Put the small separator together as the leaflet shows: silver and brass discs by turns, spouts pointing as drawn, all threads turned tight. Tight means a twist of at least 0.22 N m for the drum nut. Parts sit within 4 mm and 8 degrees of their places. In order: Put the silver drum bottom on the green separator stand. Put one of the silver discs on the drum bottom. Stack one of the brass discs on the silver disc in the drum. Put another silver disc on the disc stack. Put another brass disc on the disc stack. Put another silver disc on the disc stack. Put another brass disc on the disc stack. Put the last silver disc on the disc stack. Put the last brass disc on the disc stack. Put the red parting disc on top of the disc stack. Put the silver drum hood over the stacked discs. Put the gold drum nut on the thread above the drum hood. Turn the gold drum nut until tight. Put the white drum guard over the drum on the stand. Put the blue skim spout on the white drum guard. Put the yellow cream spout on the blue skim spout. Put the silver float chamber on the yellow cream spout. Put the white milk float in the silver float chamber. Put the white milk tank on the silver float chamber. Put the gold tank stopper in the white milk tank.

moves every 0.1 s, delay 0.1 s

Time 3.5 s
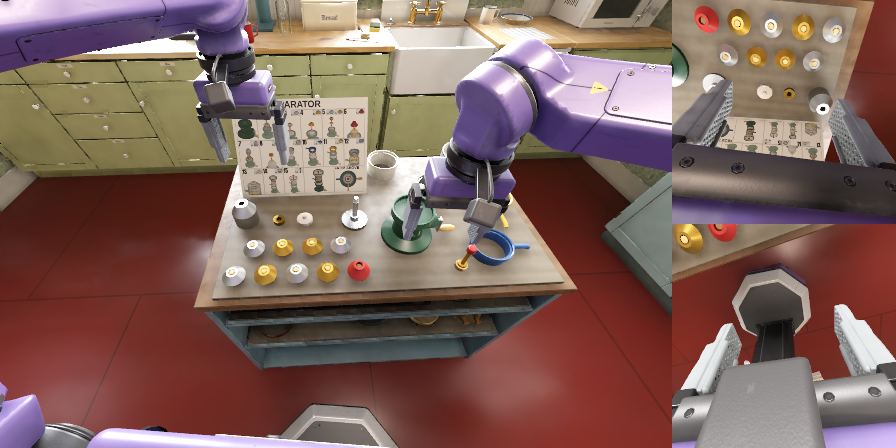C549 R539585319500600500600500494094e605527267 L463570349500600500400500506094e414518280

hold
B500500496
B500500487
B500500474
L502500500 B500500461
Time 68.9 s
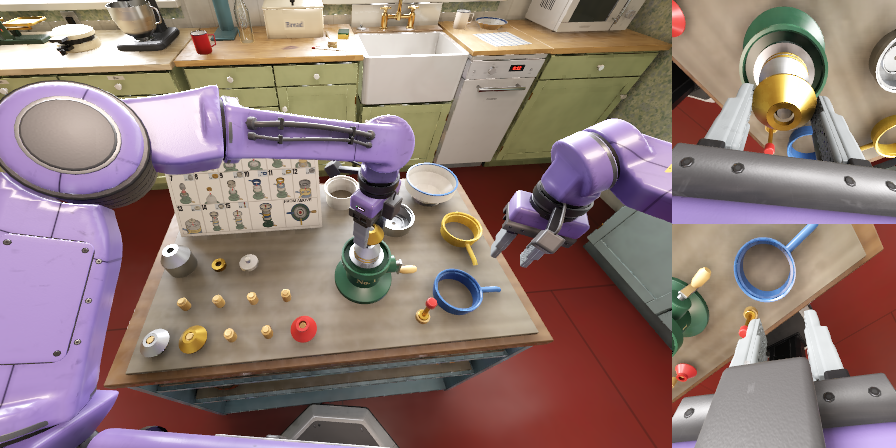C549 R578606323500600500591500459040e624545252 L515614341500600500563500578057e444536303

L499529500
L499523500500500500518
hold
hold
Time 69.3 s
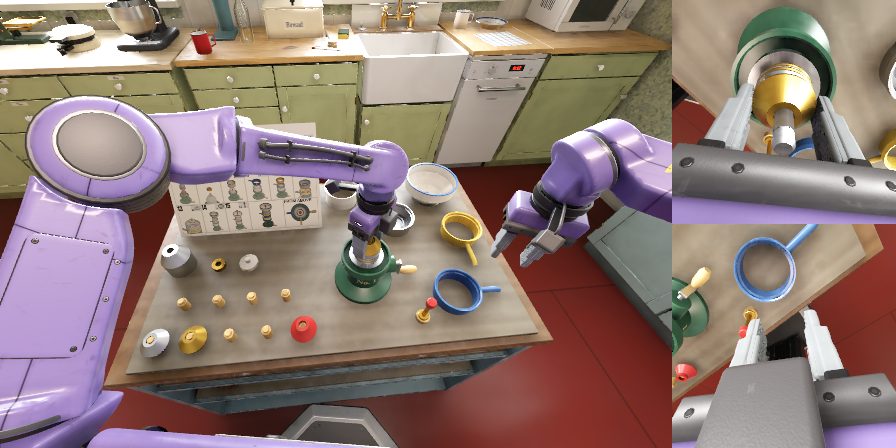C549 R578606323500600500591500459040e624545252 L515623341500600500563500578059e445539305

L500502500
hold
hold
hold
L498484500500501500500e493496499
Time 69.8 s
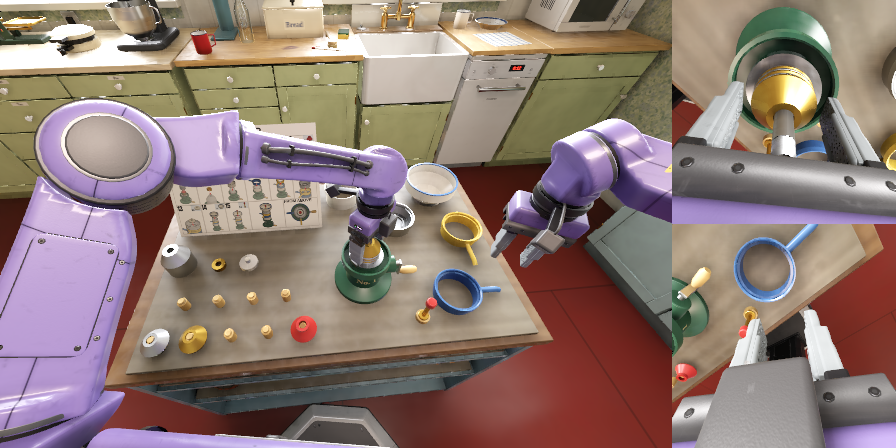C549 R578606323500600500591500459040e624545252 L515625341500600500563500578075e445540305

L492468501499504499500
L476459505498508498500
L457463507497513497500
L441477502496518496500
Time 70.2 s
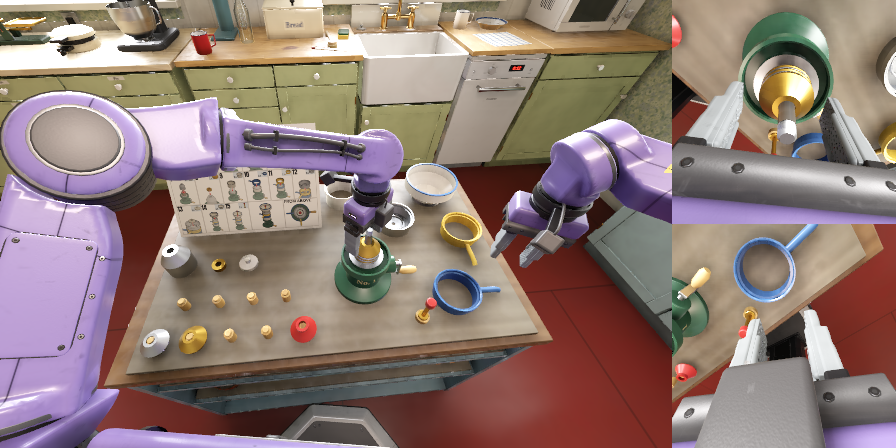C549 R578606323500600500591500459040e624545252 L511616342501600499567500574075e441538305

L431491495494522495500
L427503487493524495500e425513491
L427510480492524495500e426519488
L428515475492525496500e429523484
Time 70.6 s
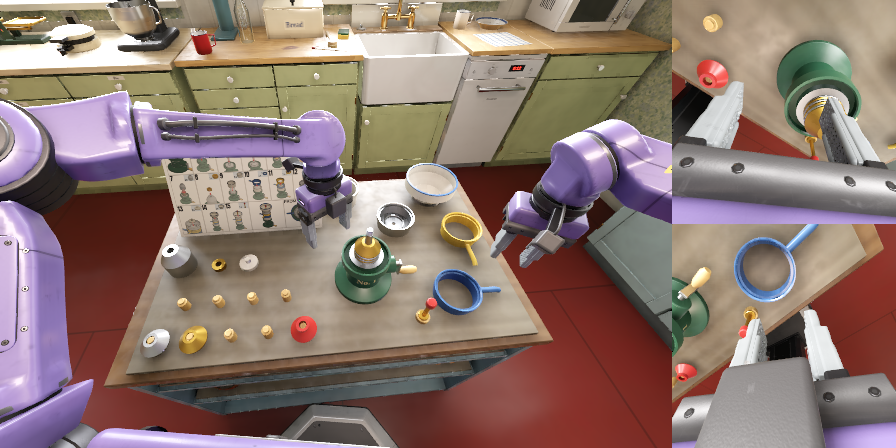C549 R578606323500600500591500459040e624545252 L491613340505600493582500557075e421537302

L428517473492525497500e433524479
L428519471492525497500
L428520470491525498500
L429520470491525498500
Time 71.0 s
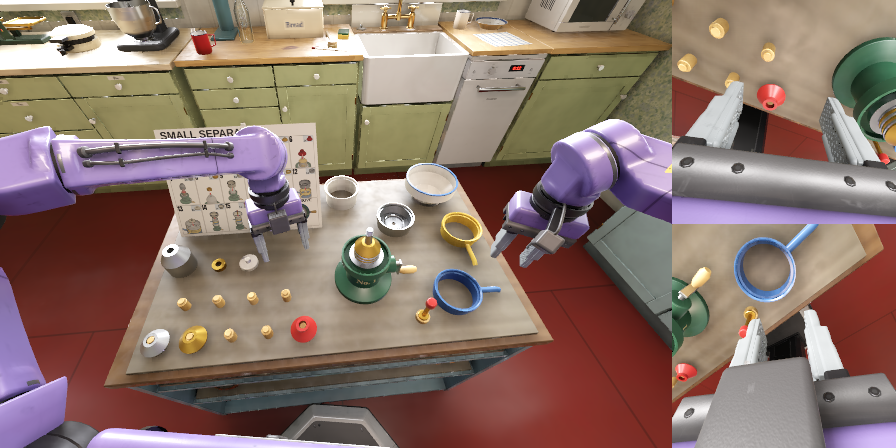C549 R578606323500600500591500459040e624545252 L468618332506598483594500534075e399545297

L429520470491526499500
L428520470491526500500
L428520469491526500500e462527464
L428519469490525501500e464530462
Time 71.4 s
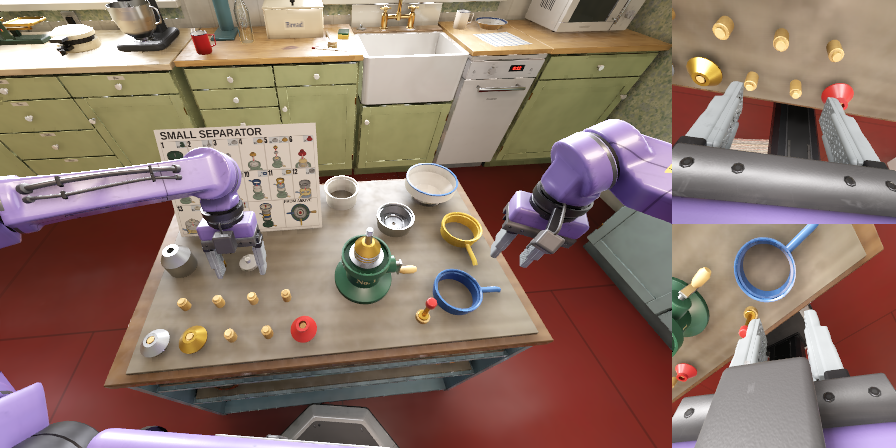C549 R578606323500600500591500459040e624545252 L446624323502596473600500507075e383552286

L427520470490525501500
L427521470491525502500
L427522470491525503500
L430524470492522503500
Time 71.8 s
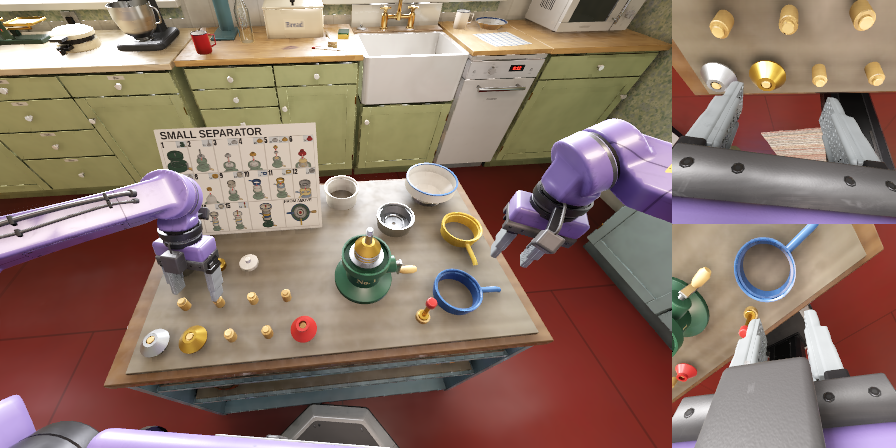C549 R578606323500600500591500459040e624545252 L423630313493593465598500480075e372562274

L434527470493519503500
L445528473495514502500
L459527478497509502500
L475520485
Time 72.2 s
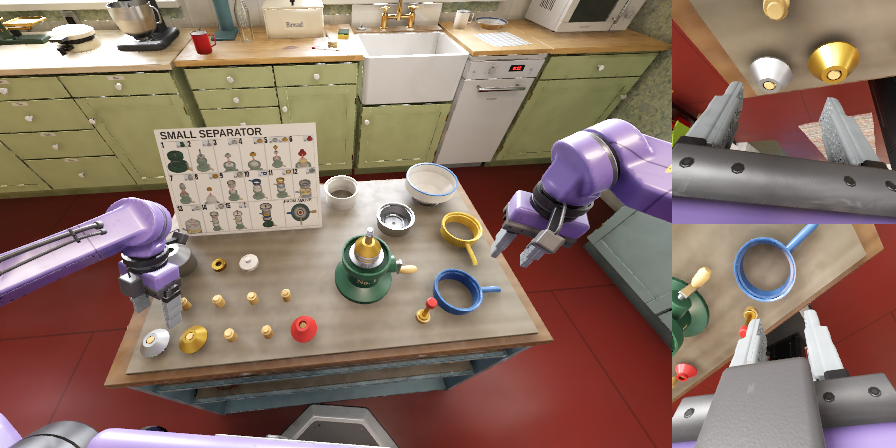C549 R579606323500600500591500459040e624545252 L404638305484591461592500462075e366573259

hold
hold
hold
hold
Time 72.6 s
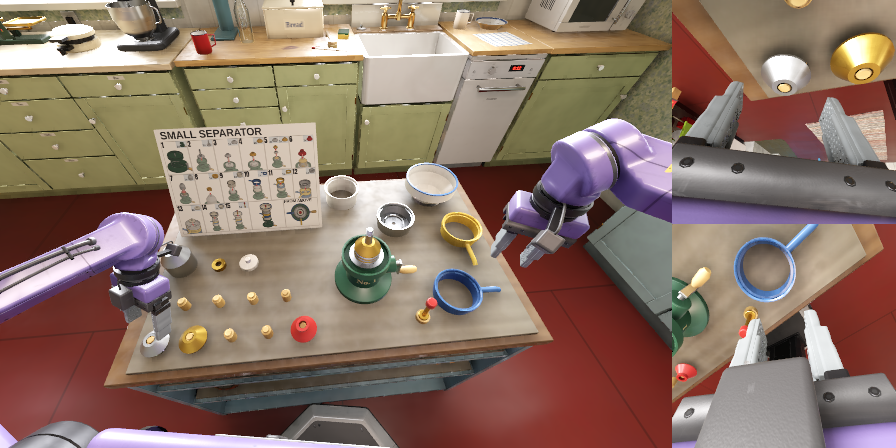C549 R578606323500600500591500459040e624545252 L399642302482590461591500459075e365577254

L498510495
L497520491
L495528487
L494531486
L495528487500501500500
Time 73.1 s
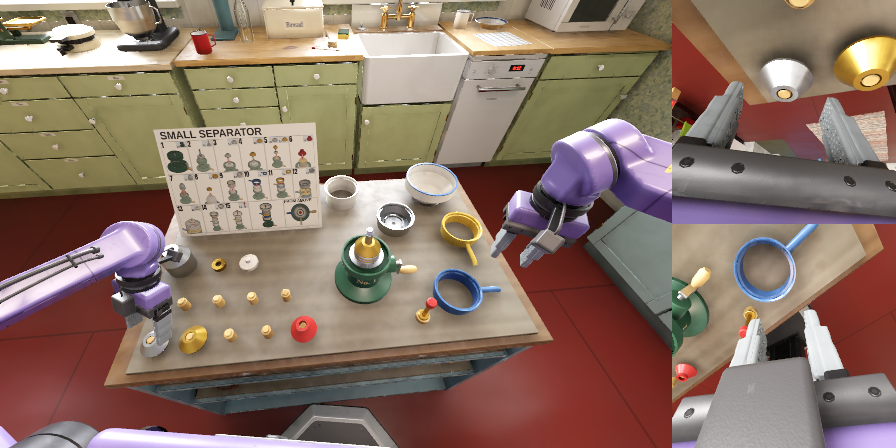C549 R578606323500600500591500459040e624545252 L398647300482590461591500459075e365578252

L496522490
L498514493
L499507497500500500500
hold
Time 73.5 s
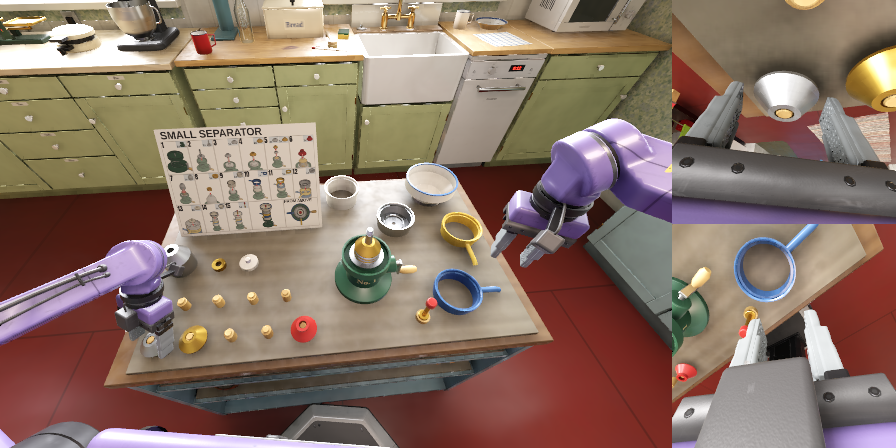C549 R578606323500600500591500459040e624545252 L397654296482590461591500458075e365580250

L499500499500500500460
L500500500500500500460
L500500500500500500460
L500500500500500500490
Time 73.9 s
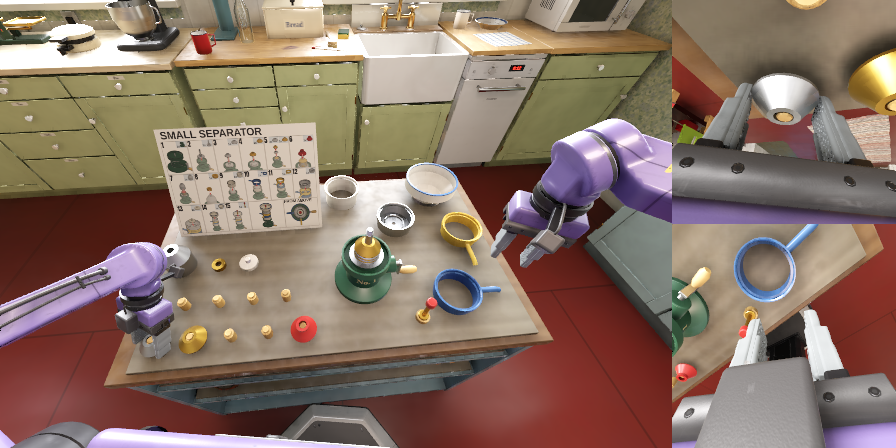C549 R578606323500600500591500459040e624545252 L397655296482590460591500459059e365580249

L500500500500500500490
L500500500500500500490
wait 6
L500483500
L502466501
L511450504500498500500
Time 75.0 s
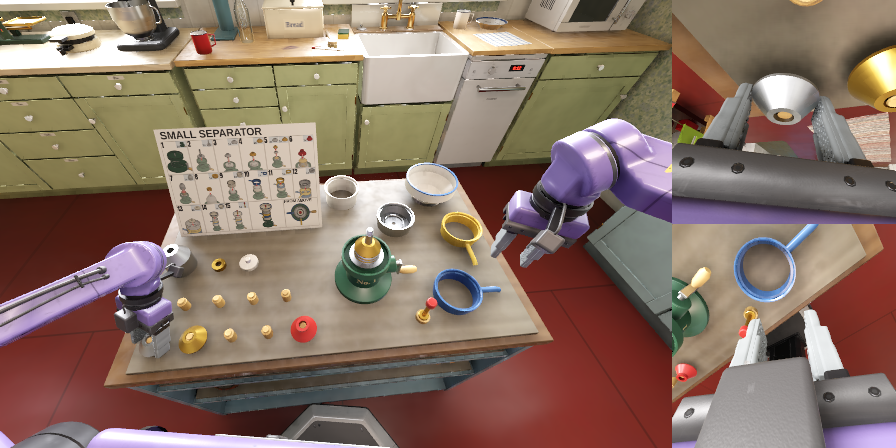C549 R578606323500600500591500459040e624545252 L397653296482590460591500459059e365580249

L522443508500497500500
L538446513499495500500
L550452518499493500500
L560461520499491500500
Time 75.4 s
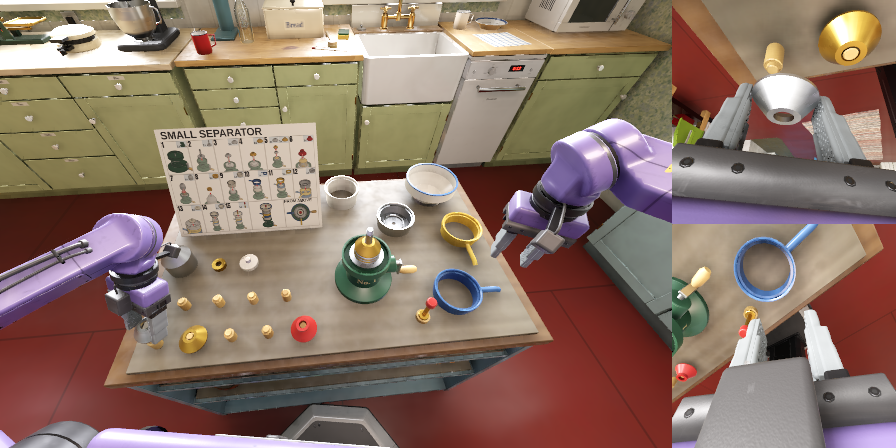C549 R579606323500600500591500459040e624545252 L404636299483590460592500462059e365579251

L566467522500490500500
L569472523500490500500e527459560
L571475524500490500500
L572478524500490499500
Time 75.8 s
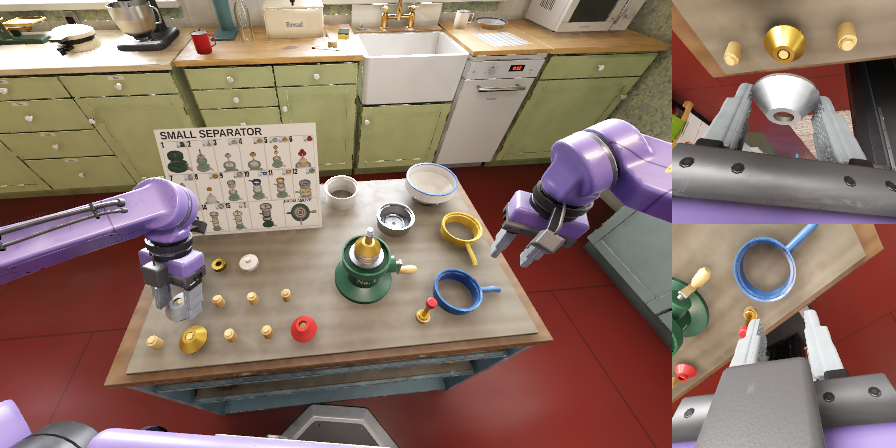C549 R578606323500600500591500459040e624545252 L424626306486590458596501471059e370565269

L572479524500490499500
L572479524500489499500
L572479524500489499500
L573479524500489499500e552480540
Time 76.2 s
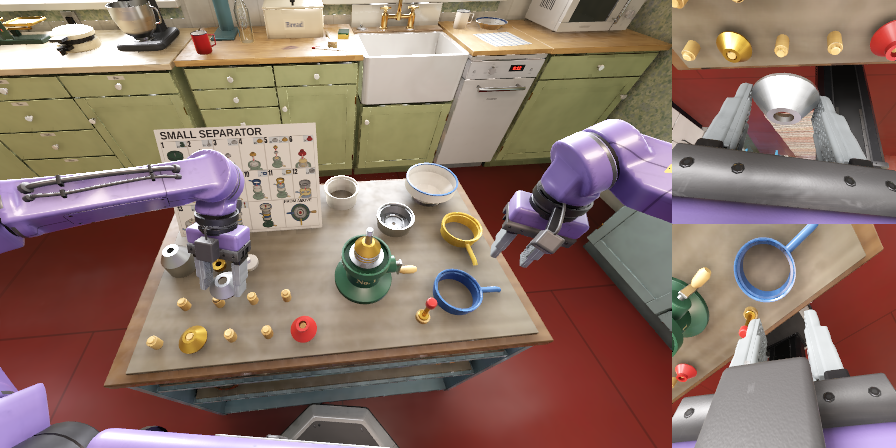C549 R578606323500600500591500459040e624545252 L446619313491590457598501481059e383554286

L573479525501490499500e554483536
L572479525501490499500e556486533
L572479525501490499500
L572480524500490499500
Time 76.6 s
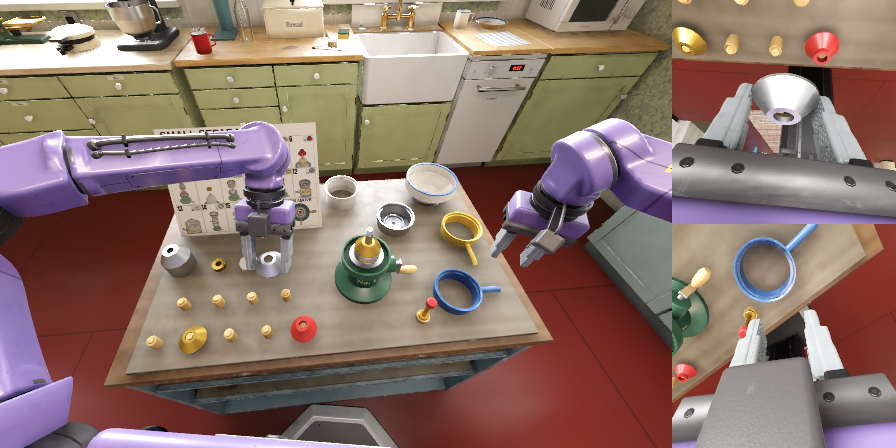C549 R578606323500600500591500459040e624545252 L468612321495590456600501492059e399548298

L572480524500490499500
L573480525500490499500
L573481525501490499500
L573485525501491499500
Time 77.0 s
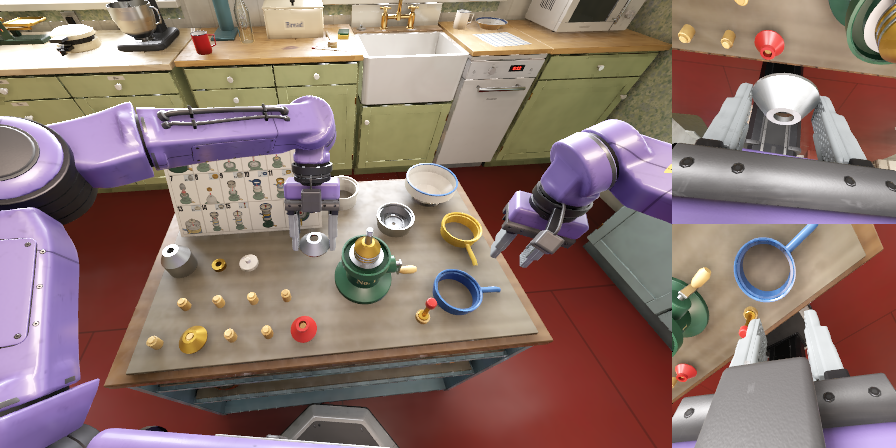C549 R578606323500600500591500459040e624545252 L490606329500590456600501503059e419544306

L570490524501493499500
L560499520500495500500
L547507515500496500500
L529509510
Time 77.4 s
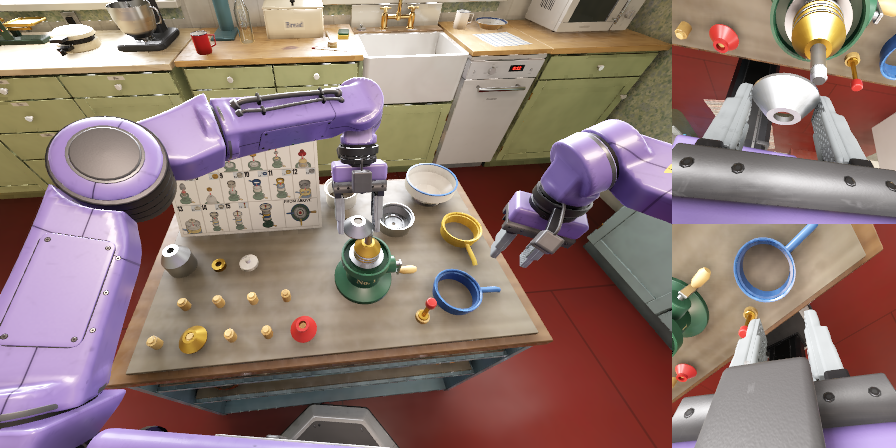C549 R578606323500600500591500459040e624545252 L510603337503590456600501510059e441546309

hold
L505503502
L501501500501500499500
hold
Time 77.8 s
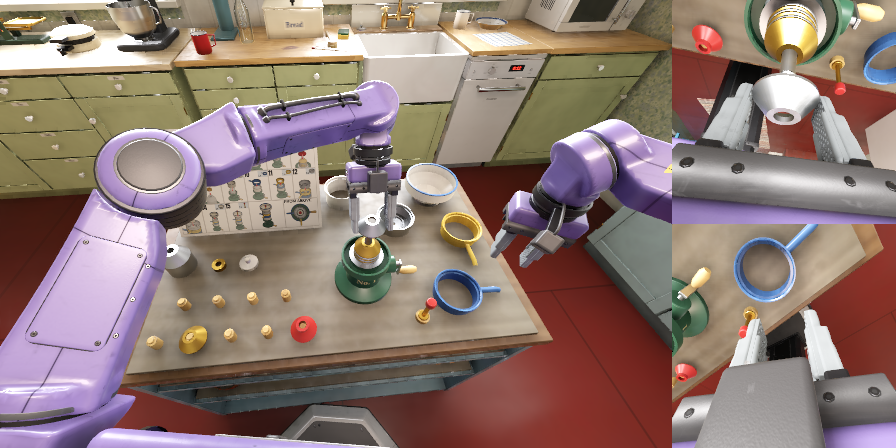C549 R578606323500600500591500459040e624545252 L516605338504590456599501512059e449549309

hold
hold
L500509500e498507503
L499519499
L499527499
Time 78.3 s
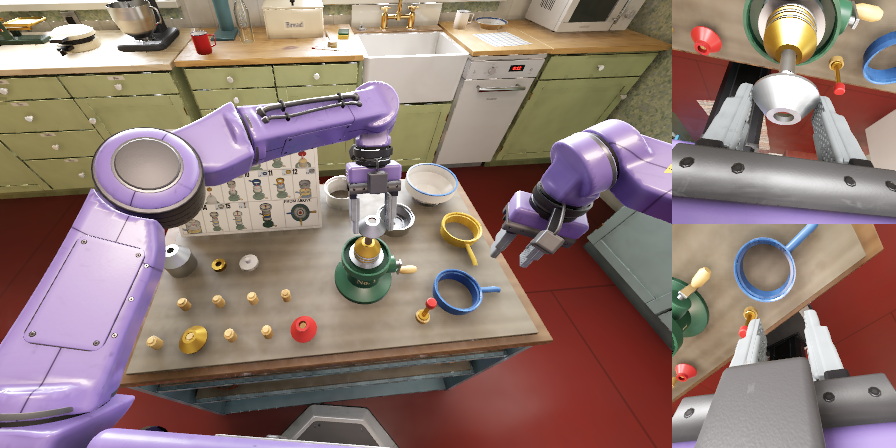C549 R578606323500600500591500459040e624545252 L516606338505590457599500511059e448549309

L499530500
L499532500
L500533500
L500529499
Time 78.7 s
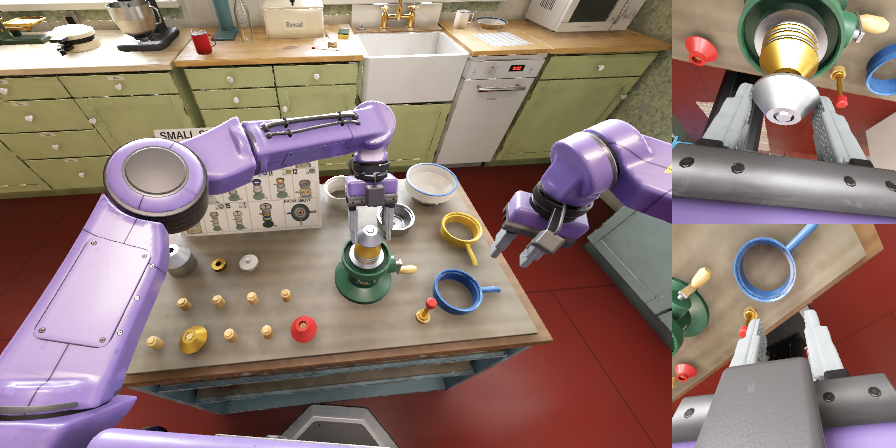C549 R578606323500600500591500459040e624545252 L516615338505590456599500511059e448554311

L500522500500500500516
L500514500
hold
hold
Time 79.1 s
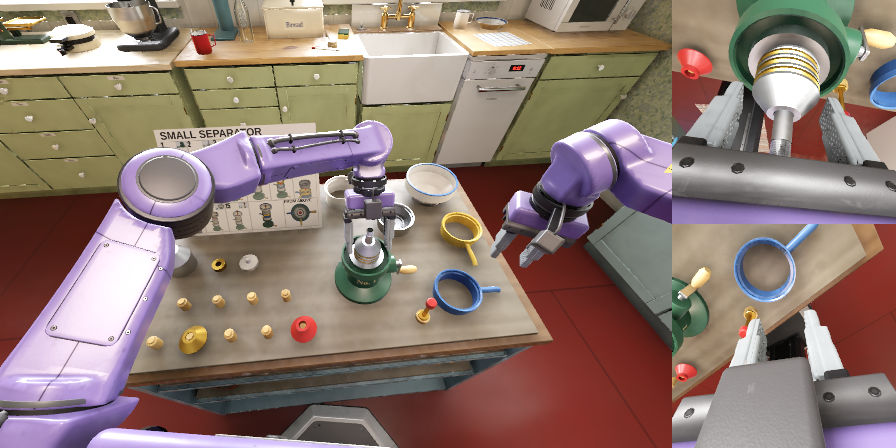C549 R578606323500600500591500459040e624545252 L516623338504590456599501511075e448557312

hold
hold
L499484499
L498466498
L493448494
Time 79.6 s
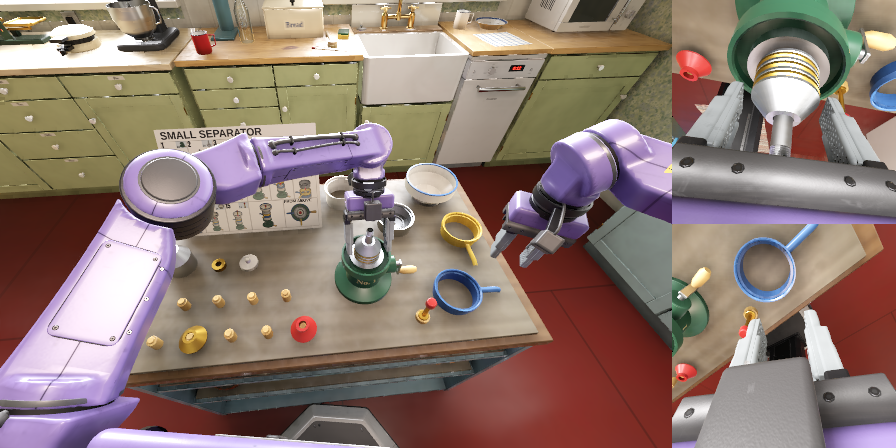C549 R578606323500600500591500459040e624545252 L516623338504590456599501511075e448557312

L485441488
L471449477e461466490
L458463468e445470488
L447482463e434478487
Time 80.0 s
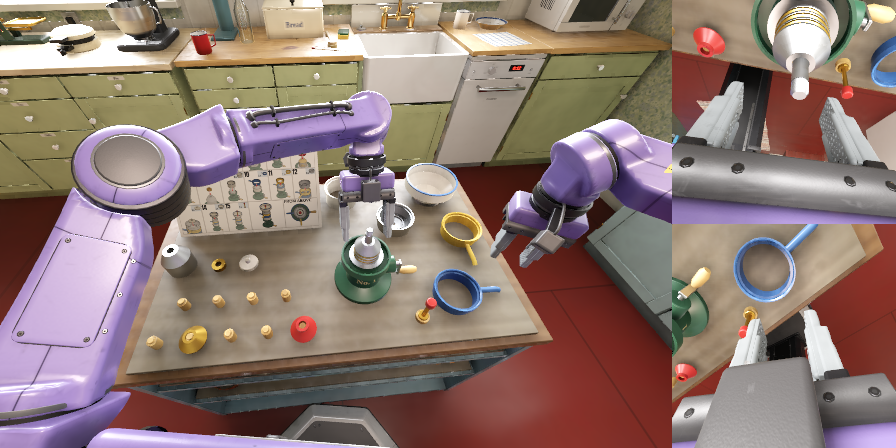C549 R578606323500600500591500459040e624545252 L512606335505590457599500512075e442547309

L440498462
L436510465
L434518470
L433523475
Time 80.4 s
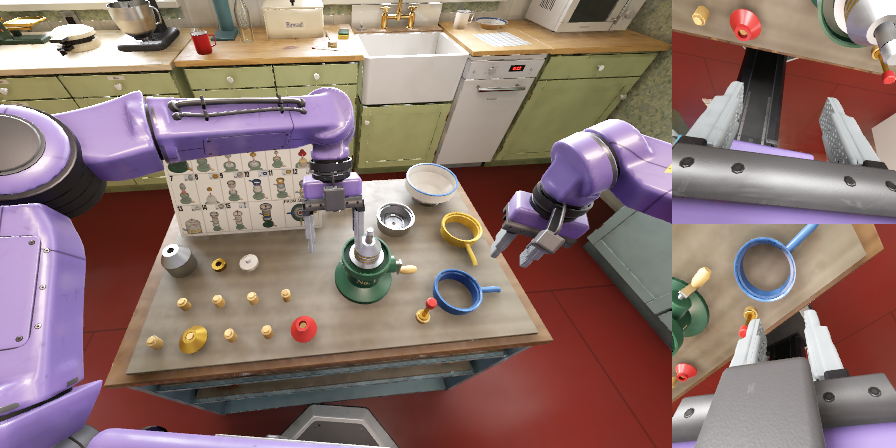C549 R578606323500600500591500459040e624545252 L495603324505590457599500512075e421541305

L432526479500501500500
L431529482e440519474
L431530484e443523472
L431531486e446526469
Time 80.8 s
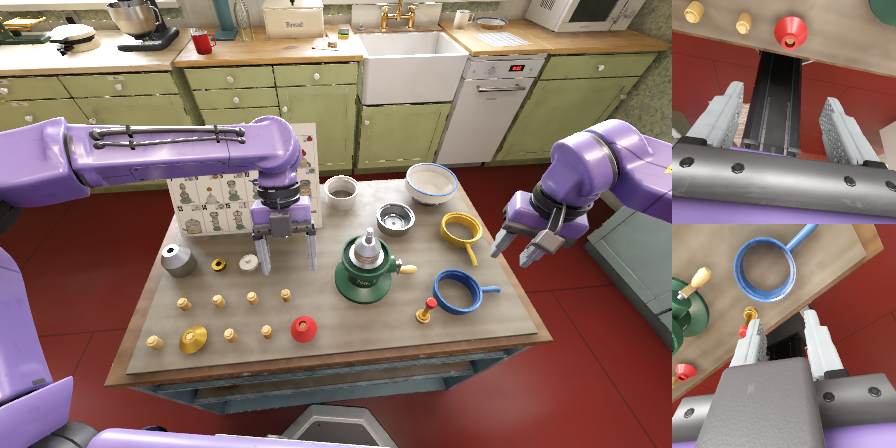C549 R578606323500600500591500459040e624545252 L474610317505590457599500511075e401544297

L431532488e450527466
L431532488e454529463
L431533488499501501500e457532461
L432533488
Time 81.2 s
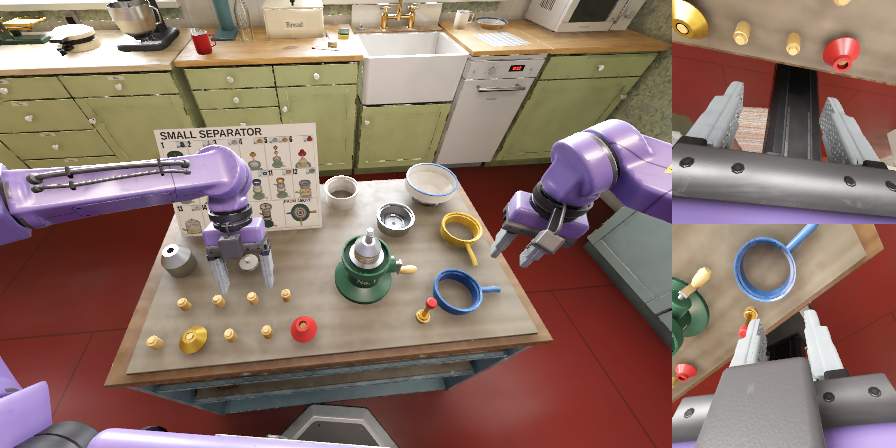C549 R578606323500600500591500459040e624545252 L452620313505590457599499511075e384553287

L433535487
L435537486
L439539485
L451538484
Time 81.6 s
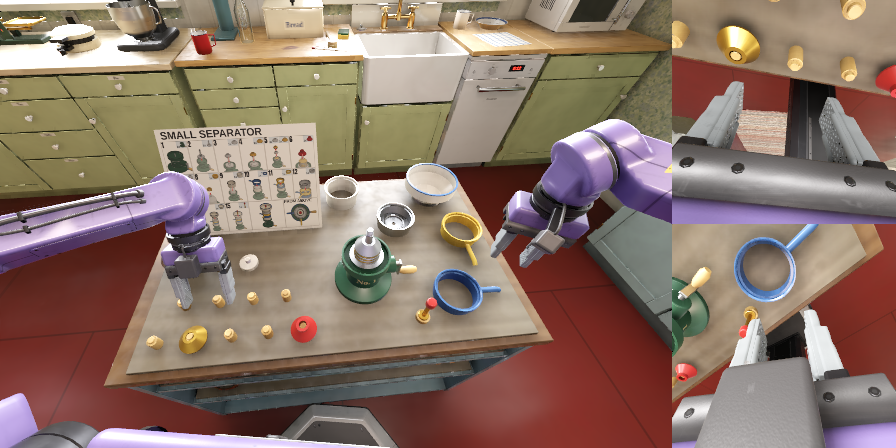C549 R578606323500600500591500459040e624545252 L431630309505590457599500511075e372563273

L464535485
L479525489
hold
hold
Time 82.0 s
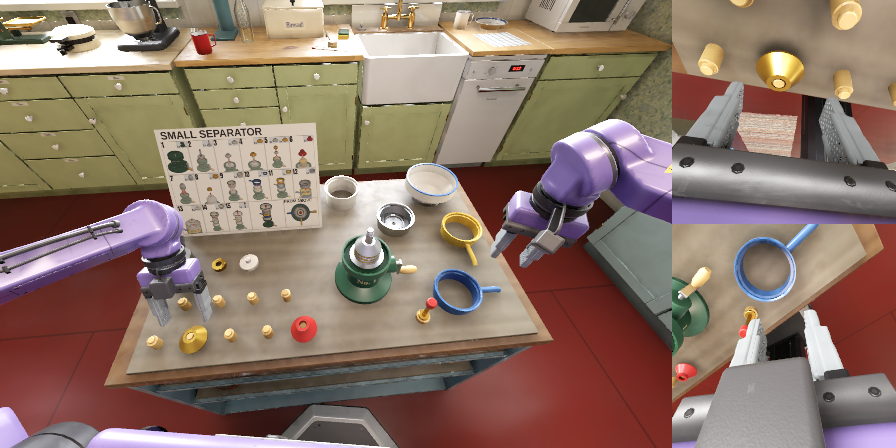C549 R579606323500600500591500459040e624545252 L418641305505590456599500511075e367571263

hold
hold
hold
L500510495
L501519490501501500500
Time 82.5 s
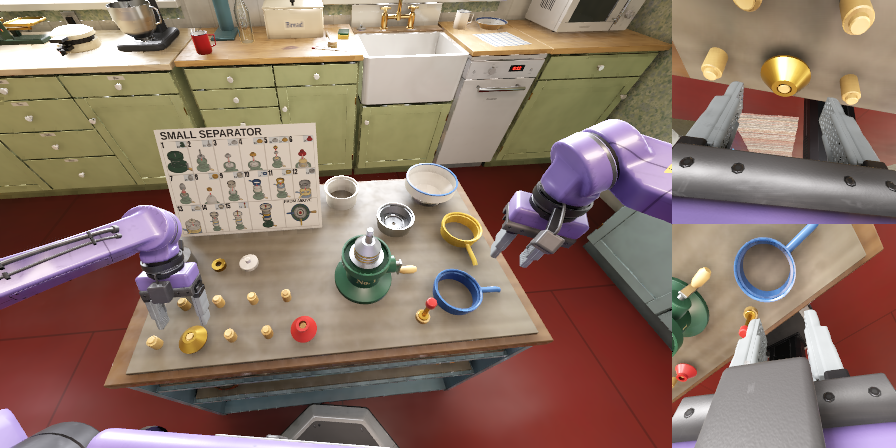C549 R578606323500600500591500459040e624545252 L417642304504590456599500510075e367572263

L502528485
L502530485
L502527486
L501522489
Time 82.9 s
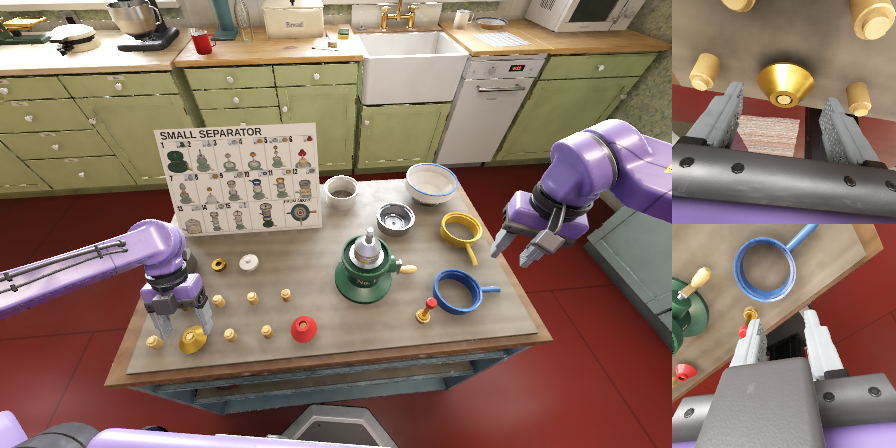C549 R578606323500600500591500459040e624545252 L418650301504590457600500510075e367573262

hold
L500507497
hold
L500501499500499500460
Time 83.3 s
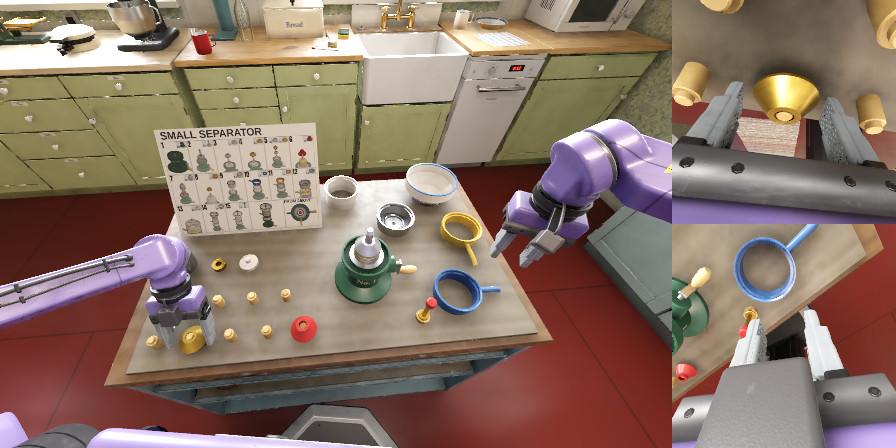C549 R578606323500600500591500459040e624545252 L418655298504590457600500509075e366574261

L500500500500499500460
L500500500500500500460
L500500500500500500490
L500500500500500500490
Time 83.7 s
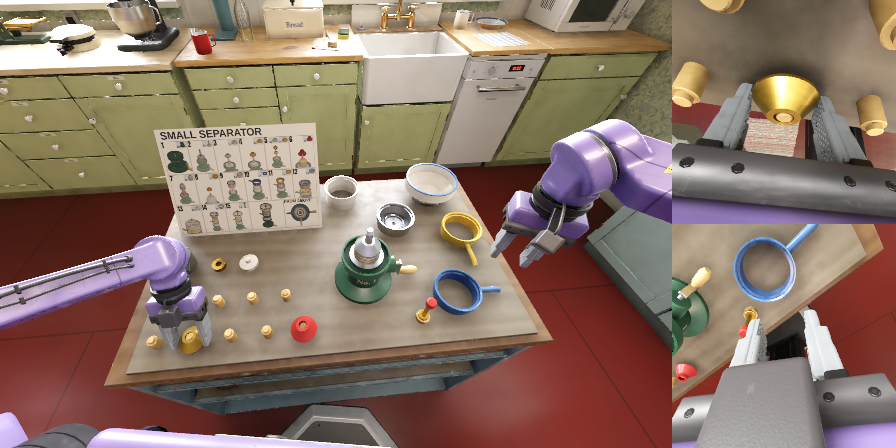C549 R578606323500600500591500459040e624545252 L418655298504590457600500510059e366575261

L500500500500500500490
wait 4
L500484500
L502469501
L512455505
L525449509
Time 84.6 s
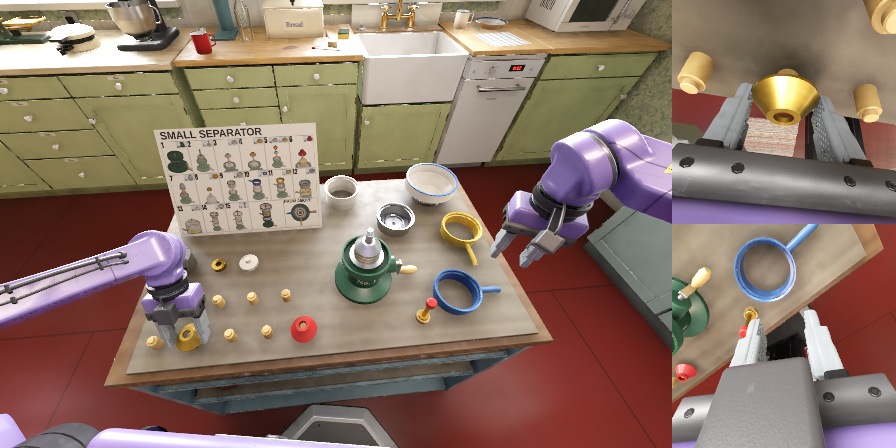C549 R579606323500600500591500459040e624545252 L418650298504590458599500510059e366575259

L538451515
L548456519e518469544
L555461521e525465550
L559465522
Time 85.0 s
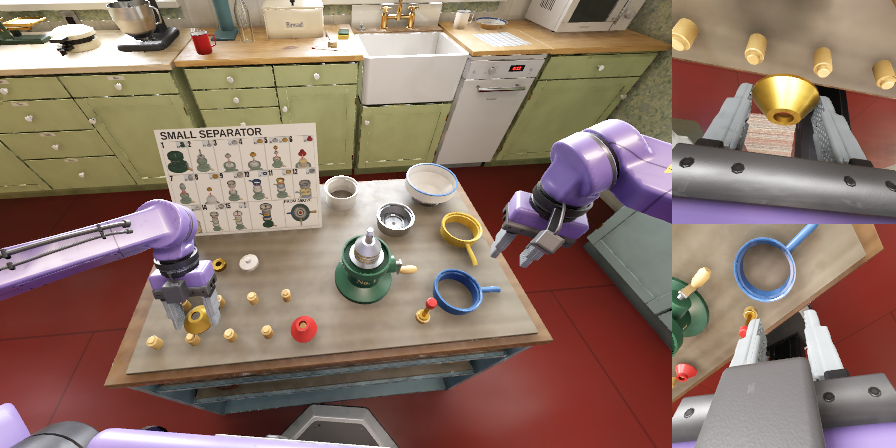C549 R578606323500600500591500459040e624545252 L430635303503590457600501510059e369568267

L561468523
L562470524
L562471525
L563472525
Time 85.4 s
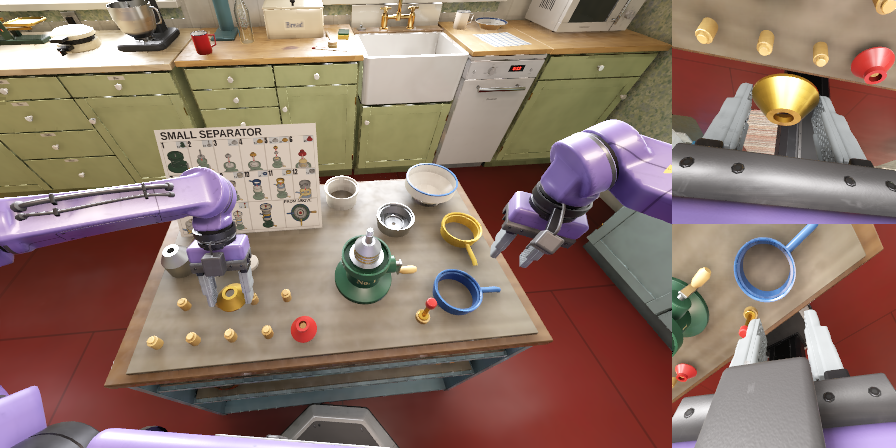C549 R578606323500600500591500459040e624545252 L448625310503590457600501509059e379557283

L563472525
L563473525e552482534
L564474525e554486531
L564475525
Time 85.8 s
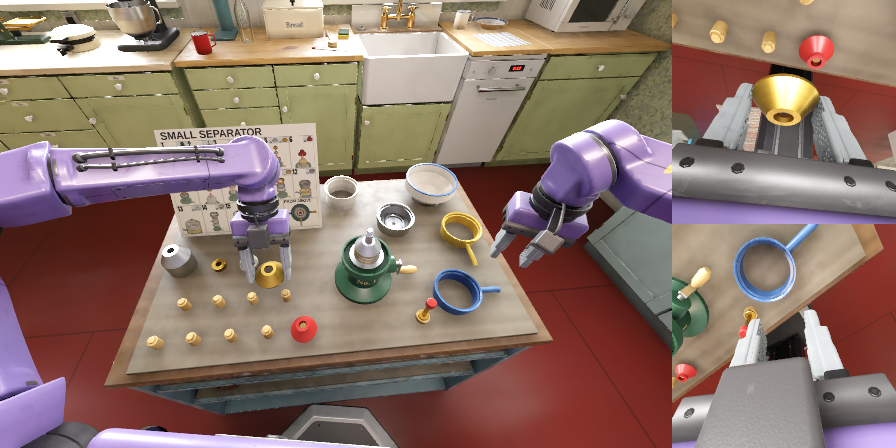C549 R578606323500600500591500459040e624545252 L468616318503590457600501509059e395548296

L564476526
L564476526
L564477526
L564479526
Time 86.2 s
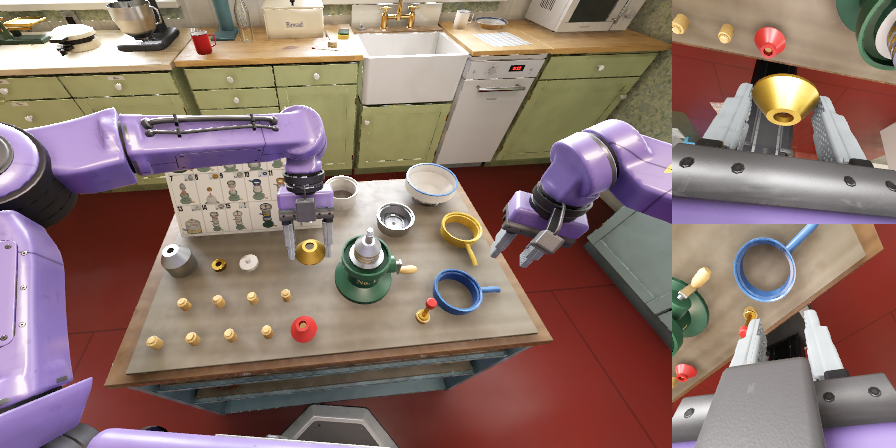C549 R578606323500600500591500459040e624545252 L488608326503590457600501509059e414544304

L565483527
L563488526
L553498522
L540507517
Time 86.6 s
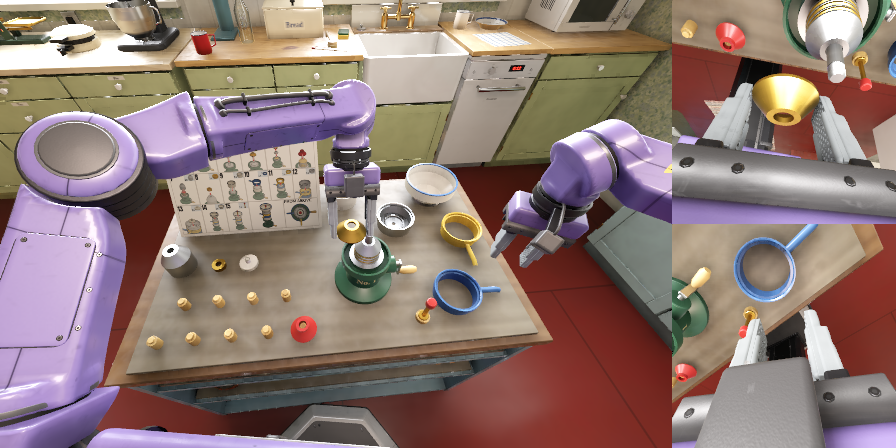C549 R578606323500600500591500459040e624545252 L507603334503590457600501509059e436544308

L524509511
hold
hold
hold
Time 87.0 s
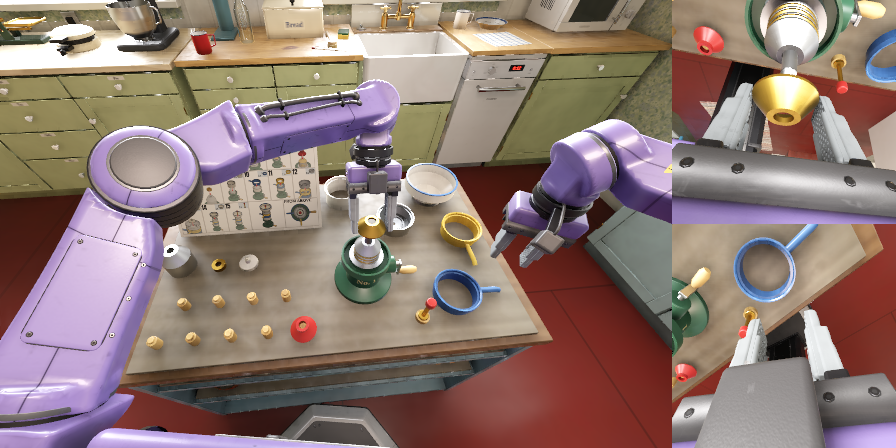C549 R578606323500600500591500459040e624545252 L516605338504590457600500510059e448549309

hold
hold
L500511501
L499520501e497512505
L499528501
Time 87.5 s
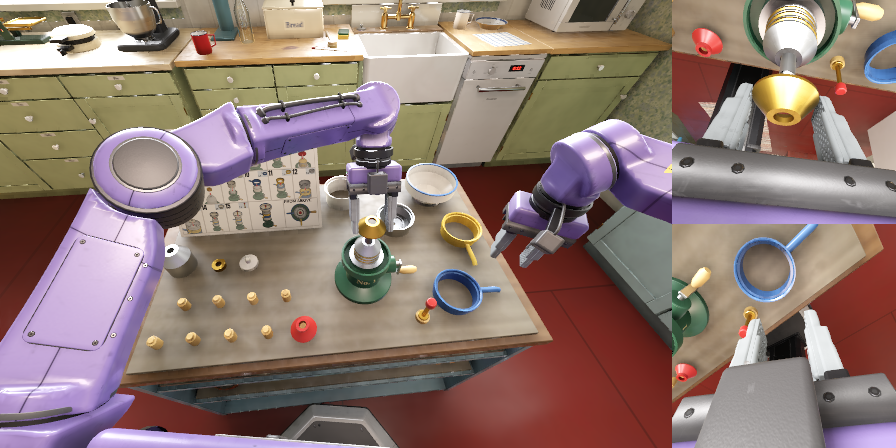C549 R578606323500600500591500459040e624545252 L516606338504590457600500510059e448549309

L499529501
L500530500
L500529500
L500525500
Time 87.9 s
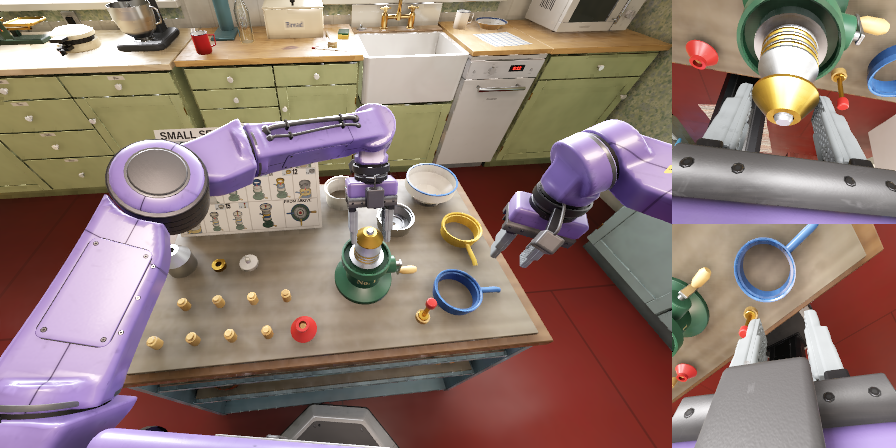C549 R578606323500600500591500459040e624545252 L516616338504590457600500510059e448554311

L500519500500500500516
L499512500
L500506500
hold
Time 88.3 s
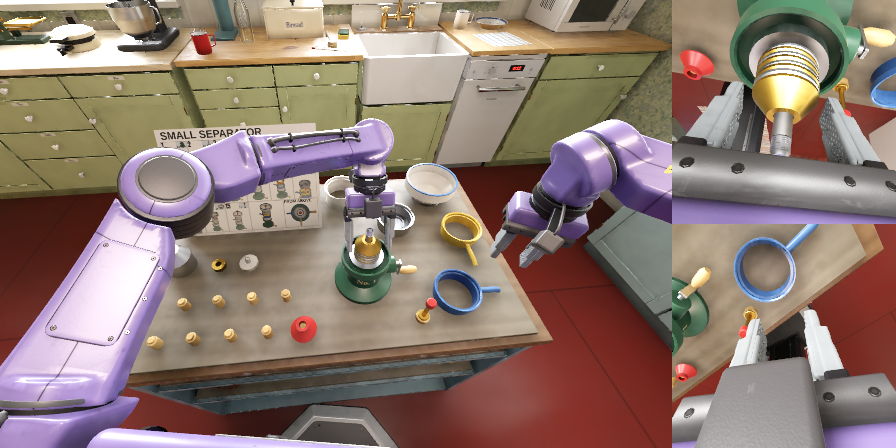C549 R578606323500600500591500459040e624545252 L516622338504590457600500510075e448557312

hold
hold
R485504497500500500535 L499484500501500500500
R469509495 L497466501
R450514491 L489449506503500500500
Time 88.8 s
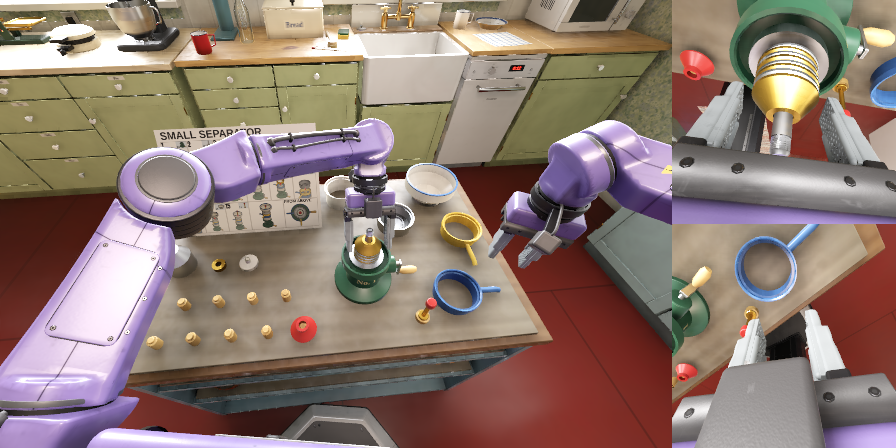C549 R576607322500600500591500459057e624545252 L515620338504590457600501510075e448557312

R439517490 L478443510504500500518
R432519488 L460452513505500500500
R429520488 L444467513506500500500e451477492
R428521487 L432484511507500501500e439485492
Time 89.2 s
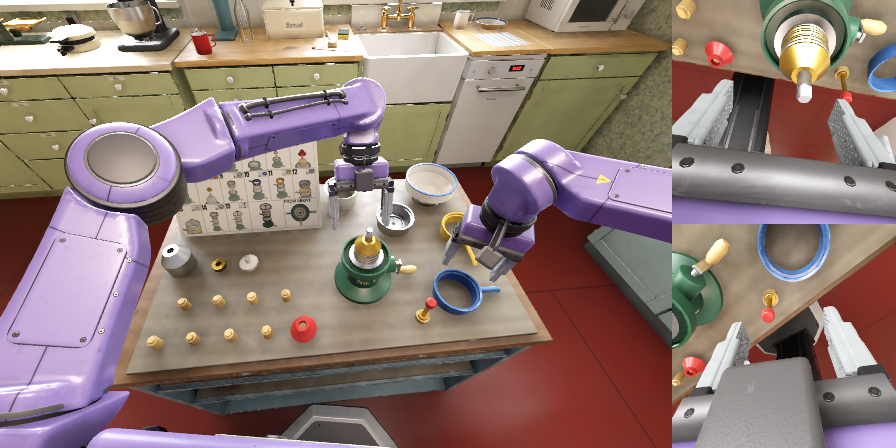C549 R558612320501600500591499459075e618541261 L508604342504592462600500510093e443548310

R427521487 L426497508507500501500e434490489
R427521487 L424505506507500501500e433495486
R428521487 L424510504507500501500e434499483
R428521487 L424514504508500501500e436504480
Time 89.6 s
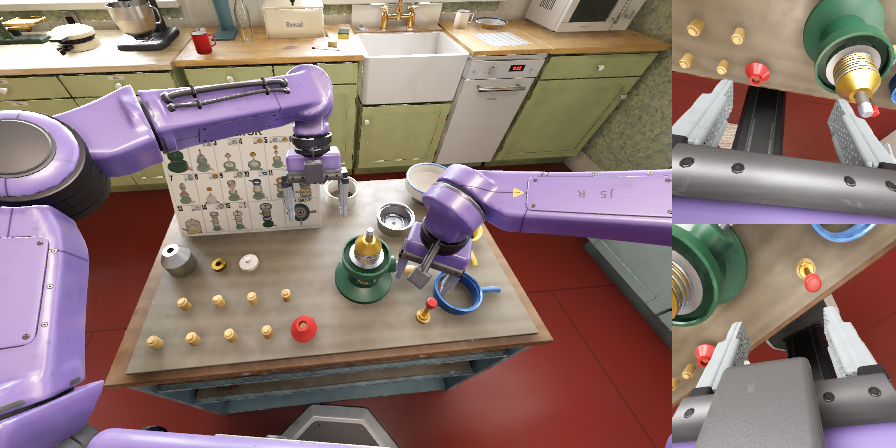C549 R536618316501600500591499459075e607536275 L485602344503595469599500510093e423543306

R428521487 L425515504508500501500e438508477
R428521487 L425516504508500501500e442511475
R428521486 L425516503507500501500e445514472
R428522487 L425515503507500501500e448516470
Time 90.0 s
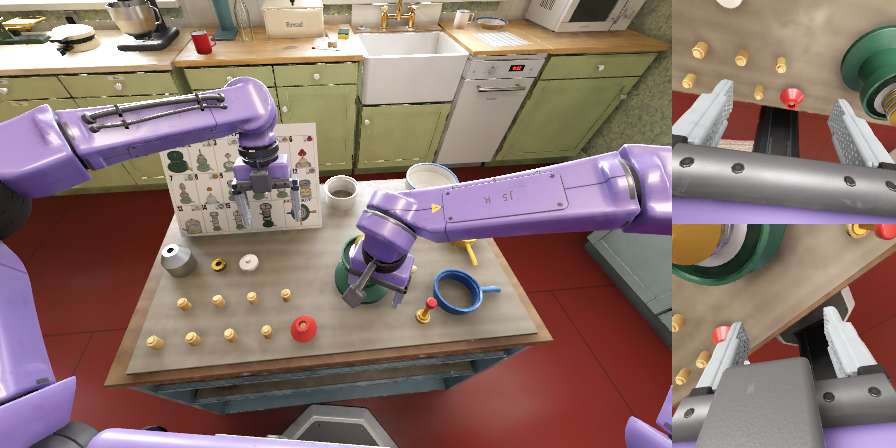C549 R514625312501600500591499459075e590536289 L461607345503597478599499510093e403545299

R429524487 L425515503507500502500e451519468
R431527488 L424515503508500502500
R435530488 L425516504508500502500
R447531490 L425516504508501501500
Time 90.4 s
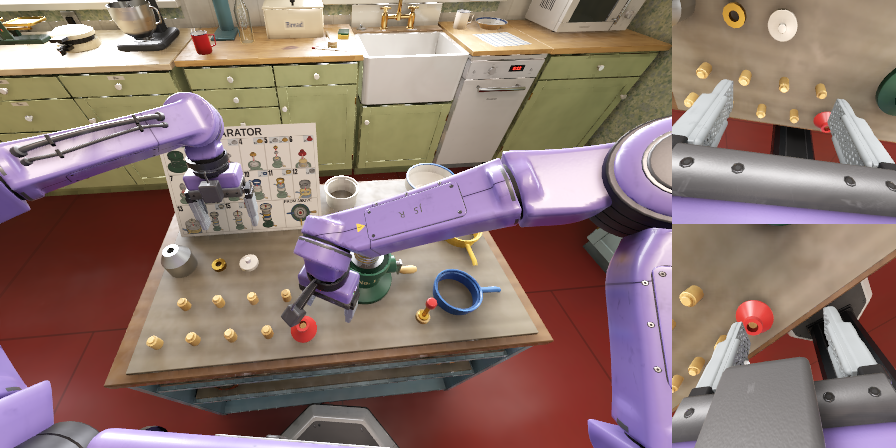C549 R492633308501600500591499459075e569539298 L438612347502599486599500510093e387551290

R461530492 L425517504507500501500
R476522496 L426519503507500501500
L428522503507500501500
L431529503507500502500
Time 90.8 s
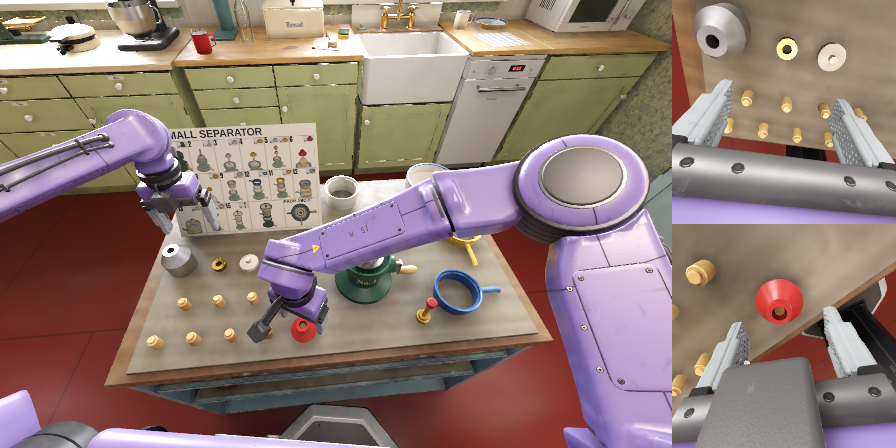C549 R480641305501600500591499459075e555546302 L414617348501600494599499510093e376558278

L437535503
L452539502504500501500
L468538501
L483527500
